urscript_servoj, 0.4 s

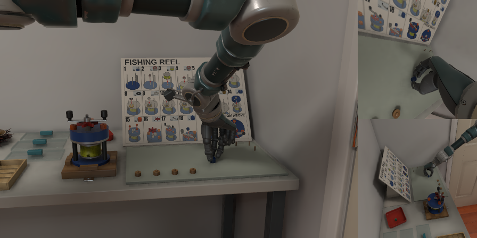R joints 86 83 -118 91 -135 40 -101, 481 -538 32, 0 1 -100, 76 -65 -1, 18, tips 15 30 124, 24 64 126, 7 63 126, -10 40 66, -21 39 60. Torso joints 774. Base. Camera -369 -321 361, 96 -14 -26, -14 -99 1
servoj([1.5030, 1.4431, -2.0669, 1.5885, -2.3620, 0.7068, -1.7619])
rq_move(207)
set_thumb([0.015, 0.030, 0.124])
set_index([0.024, 0.064, 0.126])
set_middle([0.007, 0.063, 0.126])
set_ring([-0.010, 0.040, 0.066])
set_little([-0.021, 0.039, 0.060])
set_torso([0.774])
set_base([0.000, 0.000, 0.0000])

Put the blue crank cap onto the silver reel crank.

servoj([1.4856, 1.4333, -2.0706, 1.5797, -2.3804, 0.6919, -1.7349])
set_thumb([0.015, 0.031, 0.124])
set_base([0.000, 0.000, 0.0002])
